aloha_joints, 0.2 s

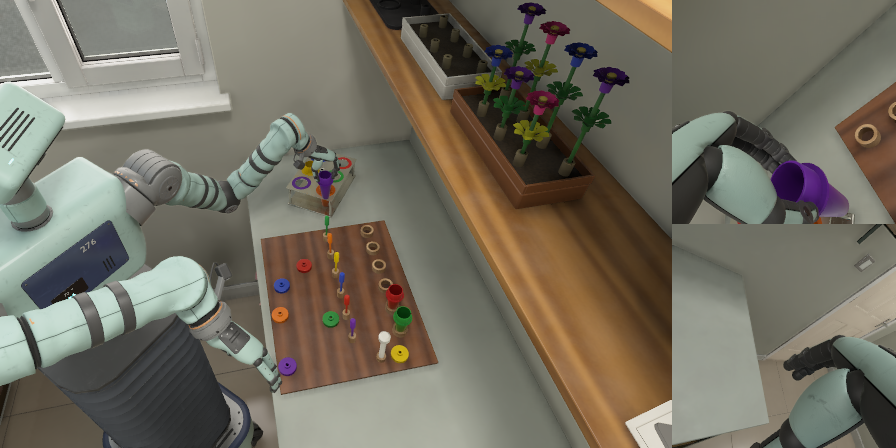R joints 126 34 -99 95 -115 80 -114, 480 38 363, 0 0 -100, 100 0 0, 81, tips 13 -10 103, 18 89 104, 3 90 105. L joints -4 36 62 119 76 -135 64, 218 639 215, 1 0 -100, -56 -83 -1, 31, tips 12 -15 104, 17 -59 105, 3 -59 105. Torso joints 339. Base. Camera 782 -175 1096, -37 57 -74, 83 55 1
[-0.078, 0.628, 1.077, 2.076, 1.321, -2.359, 1.117, 0.39, 0.012, -0.015, 0.104, 0.017, -0.059, 0.105, 0.003, -0.059, 0.105, 2.202, 0.600, -1.725, 1.660, -2.008, 1.388, -1.982, 1.00, 0.013, -0.010, 0.103, 0.018, 0.089, 0.104, 0.003, 0.090, 0.105, 0.339, 0.000, 0.000, 0.000]

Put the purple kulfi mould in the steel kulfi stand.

[-0.145, 0.611, 1.202, 2.071, 1.335, -2.379, 1.115, 0.20, 0.013, -0.026, 0.102, 0.018, -0.052, 0.105, 0.003, -0.056, 0.104, 2.202, 0.600, -1.726, 1.659, -2.009, 1.388, -1.981, 1.00, 0.013, -0.010, 0.103, 0.018, 0.089, 0.104, 0.003, 0.090, 0.105, 0.339, 0.000, 0.000, 0.000]
